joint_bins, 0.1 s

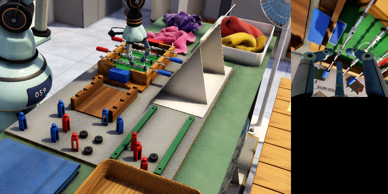R joints -35 17 120 -11 30 -45, 333 244 100, 6 5 -100, 3 100 5, 38, tips 0 -27 146, 23 14 147, -24 14 147. Torso joints 230. Base. Camera 885 -962 726, -32 79 -52, 91 41 6

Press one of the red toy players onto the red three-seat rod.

128 128 128 128 128 128 68 128 128 128 128 128 128 128 128 128 128 128 128 128
